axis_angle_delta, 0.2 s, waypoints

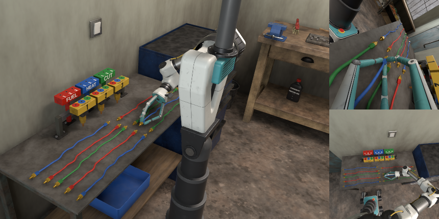R 386 -267 21, 5 86 -50, 88 20 44, 10, tips 0 -10 199, 12 7 198, -8 7 200. Base. Camera -289 876 929, 38 -76 -53, -87 -49 8

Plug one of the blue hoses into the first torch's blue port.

position: 0.0 0.0 0.1; gripper: 0.0; thumb: 0.0 0.7 -0.3; index: -0.5 -0.3 -0.2; middle: 0.9 -0.7 -0.4
base: 0.0 0.0 0.0
